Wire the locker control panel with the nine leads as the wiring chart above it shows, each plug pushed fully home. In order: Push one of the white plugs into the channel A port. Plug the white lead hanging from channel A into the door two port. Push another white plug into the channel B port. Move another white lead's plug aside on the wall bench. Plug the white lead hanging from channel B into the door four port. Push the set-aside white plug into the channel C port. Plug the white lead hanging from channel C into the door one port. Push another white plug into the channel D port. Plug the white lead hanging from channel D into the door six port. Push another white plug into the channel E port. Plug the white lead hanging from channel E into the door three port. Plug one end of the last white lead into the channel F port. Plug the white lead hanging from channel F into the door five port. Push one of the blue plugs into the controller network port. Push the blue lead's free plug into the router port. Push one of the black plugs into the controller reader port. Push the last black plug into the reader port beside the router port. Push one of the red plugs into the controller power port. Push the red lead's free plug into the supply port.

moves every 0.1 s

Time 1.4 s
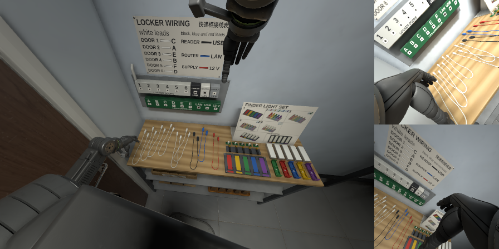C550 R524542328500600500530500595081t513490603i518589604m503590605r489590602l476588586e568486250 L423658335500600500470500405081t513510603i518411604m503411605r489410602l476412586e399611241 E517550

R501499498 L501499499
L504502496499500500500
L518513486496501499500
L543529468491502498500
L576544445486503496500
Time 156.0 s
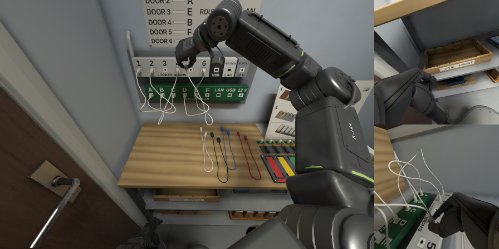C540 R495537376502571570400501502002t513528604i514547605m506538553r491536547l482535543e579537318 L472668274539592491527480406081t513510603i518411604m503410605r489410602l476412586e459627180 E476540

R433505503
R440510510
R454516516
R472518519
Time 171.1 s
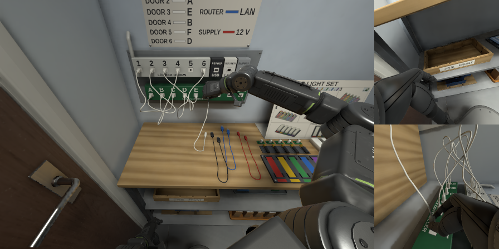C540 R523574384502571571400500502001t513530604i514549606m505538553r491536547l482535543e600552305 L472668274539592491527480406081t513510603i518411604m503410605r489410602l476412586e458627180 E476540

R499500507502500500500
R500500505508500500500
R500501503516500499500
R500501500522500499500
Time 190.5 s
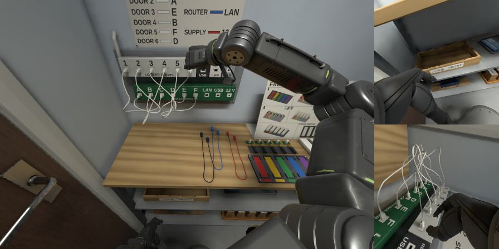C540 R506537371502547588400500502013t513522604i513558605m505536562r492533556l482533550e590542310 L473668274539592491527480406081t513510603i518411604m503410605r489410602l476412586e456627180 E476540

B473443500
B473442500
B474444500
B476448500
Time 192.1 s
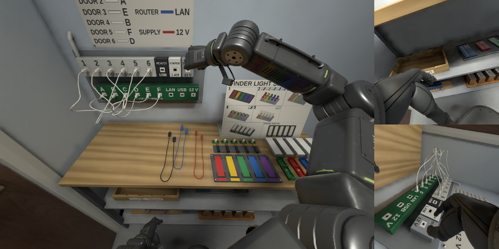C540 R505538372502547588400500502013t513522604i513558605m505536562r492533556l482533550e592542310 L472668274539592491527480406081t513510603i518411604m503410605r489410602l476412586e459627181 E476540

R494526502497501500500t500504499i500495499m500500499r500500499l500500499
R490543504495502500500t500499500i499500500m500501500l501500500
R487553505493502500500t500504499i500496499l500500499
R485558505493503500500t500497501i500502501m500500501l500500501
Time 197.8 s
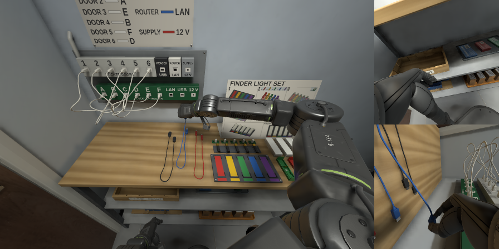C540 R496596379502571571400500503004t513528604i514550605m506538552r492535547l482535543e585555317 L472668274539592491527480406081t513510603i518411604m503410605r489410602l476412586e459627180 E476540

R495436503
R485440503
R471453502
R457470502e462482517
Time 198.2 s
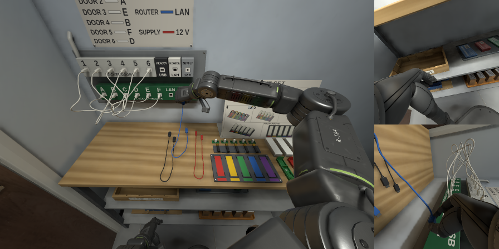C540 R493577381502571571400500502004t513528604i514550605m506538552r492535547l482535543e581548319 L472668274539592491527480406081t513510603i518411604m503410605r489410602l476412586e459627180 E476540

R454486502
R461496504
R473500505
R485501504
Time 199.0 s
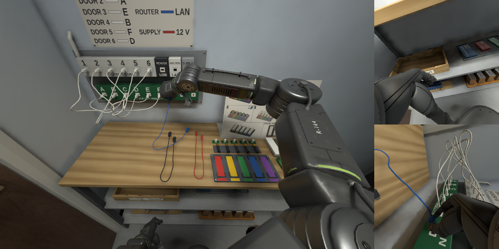C540 R478574383502571571400500502004t513528604i514550605m506538552r492535547l482535543e569545324 L472668274539592491527480406081t513510603i518411604m503410605r489410602l476412586e459627180 E476540

hold
hold
hold
hold
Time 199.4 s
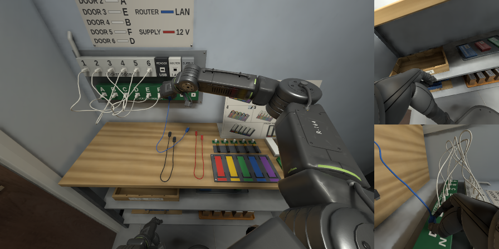C540 R478574383502571571400500502004t513528604i514550605m506538552r492535547l482535543e569545324 L472668274539592491527480406081t513510603i518411604m503410605r489410602l476412586e459627180 E476540

R499499499
hold
hold
hold
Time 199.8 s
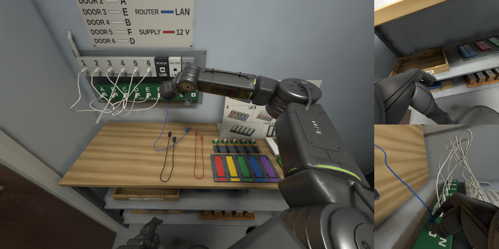C540 R478574383502571571400500502004t513528604i514550605m506538552r492535547l482535543e569545324 L472668274539592491527480406081t513510603i518411604m503410605r489410602l476412586e459627180 E476540

hold
R500500501
R500500504
R500500506
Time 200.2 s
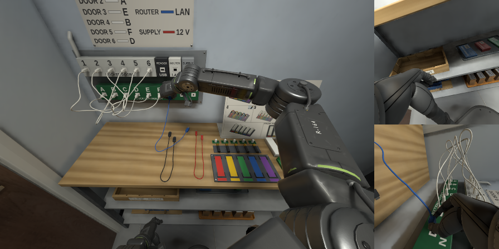C540 R478574384502571571400500502004t513528604i514550605m506538552r492535547l482535543e568545324 L472668274539592491527480406081t513510603i518411604m503410605r489410602l476412586e459627180 E476540

R500499506
R500499505
R500499503502500500500
R500500502508500500500
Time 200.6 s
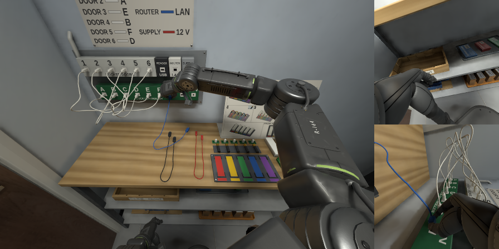C540 R478574386502571571400500502004t513528604i514550605m506538552r492535547l482535543e568545324 L472668274539592491527480406081t513510603i518411604m503410605r489410602l476412586e459627180 E476540

R500501500516500500500
R500502499522500499500
R500502499525500499500
R500502499526500499500
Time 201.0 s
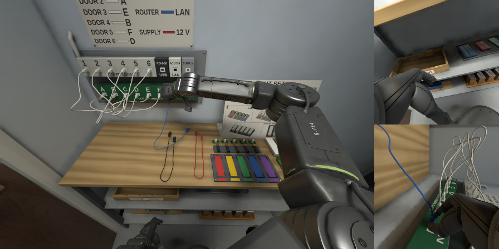C540 R478575387503555583400501503004t514528604i514550605m506538552r492535547l482535543e570548324 L472668274539592491527480406081t513510603i518411604m503410605r489410602l476412586e459627181 E476540

R499502499526499500500
R500502499526499500500
R500502498525499500500
R500501499519500500500
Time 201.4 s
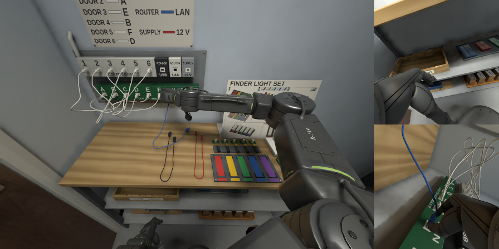C540 R478575387502530595400501502004t514528604i514550605m506538552r492535547l482535543e572556324 L472668274539592491527480406081t513510603i518411604m503410605r489410602l476412586e459627181 E476540

hold
hold
hold
hold
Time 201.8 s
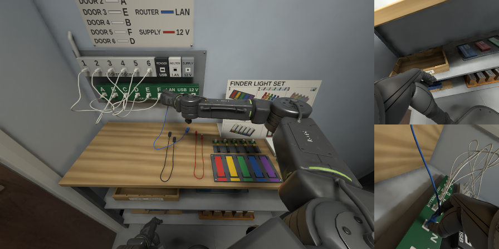C540 R478575387502521598400500502004t514528604i514550605m506538552r492535547l482535543e572558324 L472668274539592491527480406081t513510603i518411604m503410605r489410602l476412586e459627181 E476540

hold
R501499500t501519493i503482493m500500501l500500501
R502500501t503529486i505473486r499500501
R502501503t503532483i505470483r499501500
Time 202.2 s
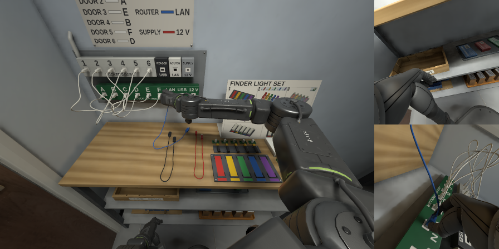C540 R478574387502520598400500502003t514529604i515550605m506538553r492535547l482535543e572559324 L472668274539592491527480406081t513510603i518411604m503410605r489410602l476412586e459627181 E476540

R502501505i504469483
R503501508t503531484l500500499
R503502511m500500499
R503502512t503530485i506468482
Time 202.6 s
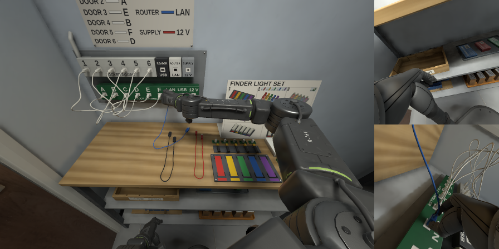C540 R479575388502520598400500502002t514530604i514551605m506538553r491536547l481535543e572559324 L472668274539592492527480406081t513510603i518411604m503410605r489410602l476412586e459627181 E476540

R504502513
R504503514
R503503514
R503503512
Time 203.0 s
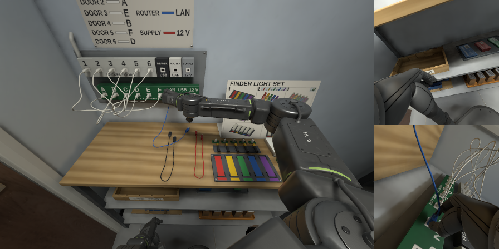C540 R479575390501520598400500501002t514530604i513551605m506538552r491536547l481535543e572559325 L472668275539592492527480406081t513510603i518411604m503410605r489410602l476412586e459627182 E476540

R502502512
hold
R502502512
hold
hold
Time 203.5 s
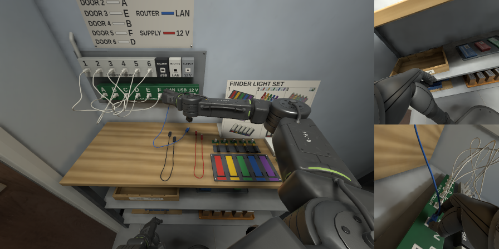C540 R479575391501520598400500501002t514530604i513551605m506538552r491536547l481535543e572559326 L472668275539592492527480406081t513510603i518411604m503410605r489410602l476412586e459628182 E476540

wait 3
R501502509t501516494i503483493
R501501506t499500500i500499500
R500501503t500499500i500501500
R499500500t500499500i499501500
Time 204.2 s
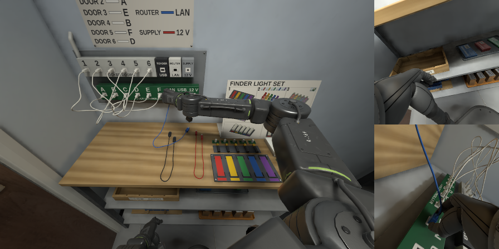C540 R479575391502520598400500502005t513528604i513553606m506538552r491536547l481535543e572559324 L472668274539592491527480406081t513510603i518411604m503410605r489410602l476412586e459627181 E476540

R499499496t501498500i500501500
R499496491t501498500i500502500e501495500
R501487484t500493500i500506500m500499504r500498502l500499503
R505480476t499494500m500499505r500499502
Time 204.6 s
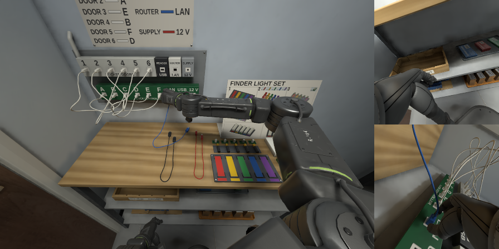C540 R479573388502520598400500502011t514524604i513557606m506537554r491535548l481534544e572558324 L472668274539592491527480406081t513510603i518411604m503410605r489410602l476412586e459627180 E476540

R521479470i500503499m500500506r500498505l501498505
R538486466m500500505r500500504l501500503
R551497467m500500505
R555509470499501500500i499500500r500500502l500500501
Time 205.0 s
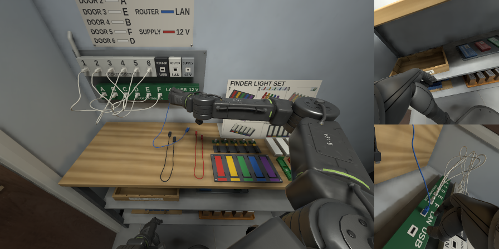C540 R490569378502520598400500502014t513521604i513558605m506537561r491535553l482534548e583556319 L472668274539592491527480406081t513510603i518411604m503410605r489410602l476412586e459627180 E476540

R543521479494504501500r500500502l500500501
R528530489488508502500l500500501
R513541499483512503500l500500501e499505501
R504549504480513504500r500500501
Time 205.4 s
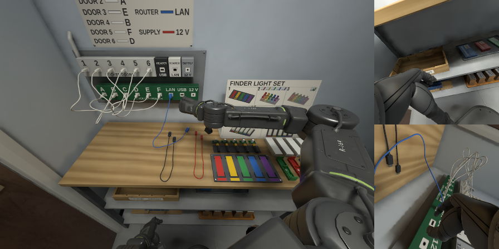C540 R500580374510533594401498511015t513520604i512559605m506537562r491535554l481534549e591558313 L472668274539592491527480406081t513510603i518411604m503410605r489410602l476412586e459627181 E476540

R501554507479514504500
R499556507480514504500r500499501
R499556507480514504500l501500501
R499556508480514504500
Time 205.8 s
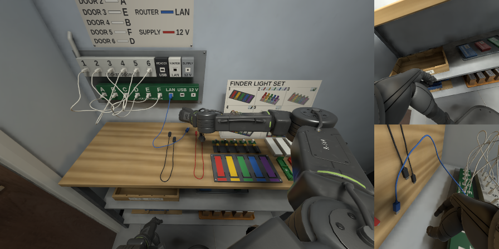C540 R500599377521554582404498526015t513520604i512559605m506537562r491534555l482533550e586562317 L472668274539592491527480406081t513510603i518411604m503410605r489410602l476412586e459627180 E476540

R499555508480514505500e479513511
R498551508481513504500l500499500
R494540508486509503500
R490528508
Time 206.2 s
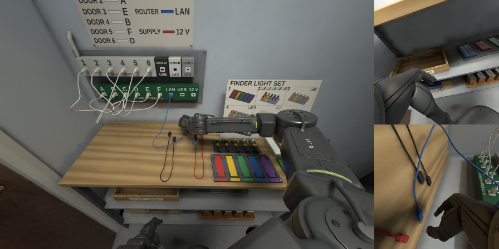C540 R500616379528569566408500539015t513520604i512559605m506537562r491534556l482533550e579566320 L472668274539592491527480406081t513510603i518411604m503410605r489410602l476412586e459627180 E476540

R490516506497502501500
R493508504
R496503501
hold
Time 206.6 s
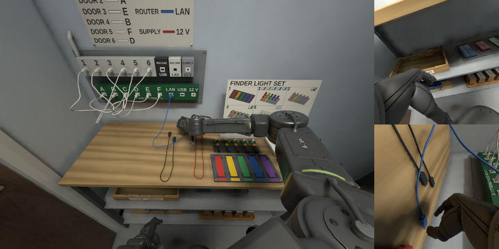C540 R498619381529571565408500540015t513520604i512559605m506537562r491534555l482532550e575568321 L472668274539592491527480406081t513510603i518411604m503410605r489410602l476412586e459627180 E476540

hold
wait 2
R500506501500501500500
R500513502
R500517502
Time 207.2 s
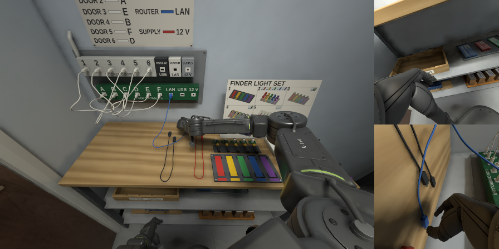C540 R498621382529571565409500541015t513520604i512559605m506537562r491534555l482532550e575569322 L472668274539592491527480406081t513510603i518411604m503410605r489410602l476412586e459627180 E476540

R500516501
hold
R500504499
hold
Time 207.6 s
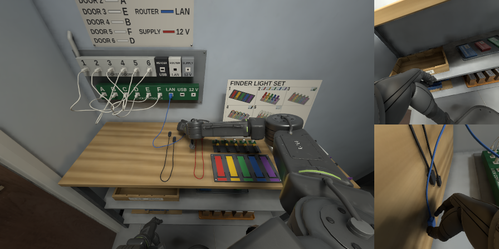C540 R498625382529571565409500541015t513520604i512559605m506537562r491534555l482532550e574571322 L472668274539592491527480406081t513510603i518411604m503410605r489410602l476412586e459627180 E476540

hold
Rt499502500i500498500
Rt499504500i500496500
hold
Rt500504500i500496500
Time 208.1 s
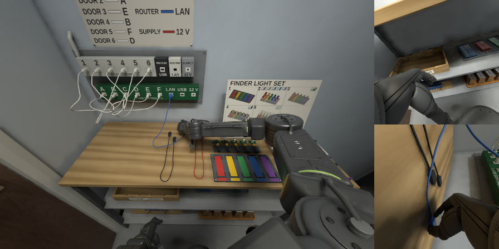C540 R498625382529571565409500541010t512524604i512555605m506537562r491534555l482532550e574571322 L472668274539592491527480406081t513510603i518411604m503410605r489410602l476412586e459627180 E476540

Rt500503500i500496500
Rt500503500i500496500
Rt500503500i500496500
Rt500503500i500496500
Rt500501500i500498500
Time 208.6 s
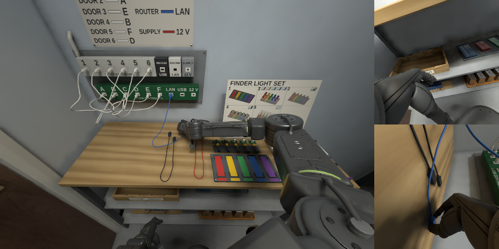C540 R498625382529571565409500541005t512526605i513552606m506537562r491534555l482532550e574571322 L472668274539592491527480406081t513510603i518411604m503410605r489410602l476412586e459627180 E476540

Rt501506498i501494498m500500499r500500499l501501499
Rt501510497i502490496m500500497r500500497l501500498
hold
Rt501510497i502490497m500500497l501500498
Ri501491497m500500497r500500498l501500498
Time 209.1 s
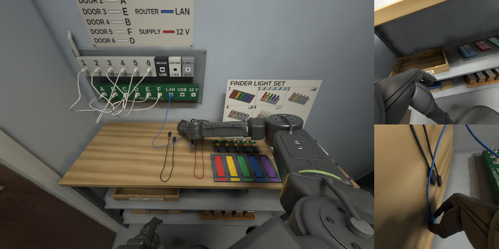C540 R498625382529571565409500541004t513527604i514550605m506537559r491533553l482533548e574571322 L472668274539592491527480406081t513510603i518411604m503410605r489410602l476412586e459627180 E476540

Rr500500498
Rt501510497m500500497r500500498l500500498
hold
R500492497m500500498r500500498l500500498
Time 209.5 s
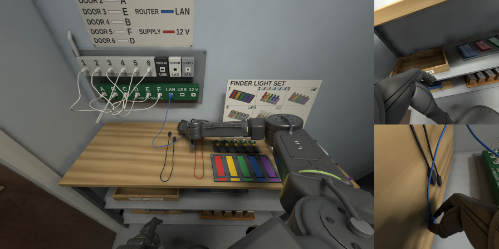C540 R498625382529571565409500541004t513527604i513550605m506537556r492533551l482533546e574571322 L472668274539592491527480406081t513510603i518411604m503410605r489410602l476412586e459627180 E476540

R499479495m500500498r500500498
R499468493500497500500
R499464492500490500500
R500465492500484500500m500501498r500501499l500501499
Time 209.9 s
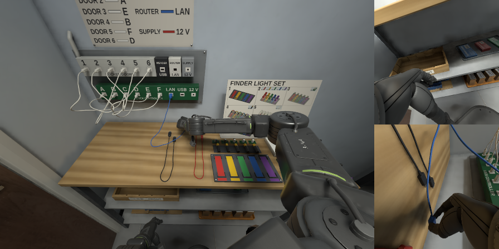C540 R498617380527571565407500538004t513527604i513550605m506537554r492533549l482533544e577568321 L472668274539592491527480406081t513510603i518411604m503410605r489410602l476412586e459627180 E476540

R500467493500479500500
R500465493500477500500e521475491
R500461494500476500500
R500453494500479500500r500501499l500501499
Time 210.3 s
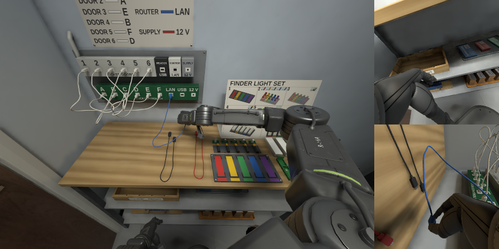C540 R497607379511571570401501515004t513527604i513550605m506538552r492534548l482534543e583561318 L472668274539592491527480406081t513510603i518411604m503410605r489410602l476412586e459627180 E476540

R499444495500486501500
R499437495500492501500
R499433496
R499431496e501474497
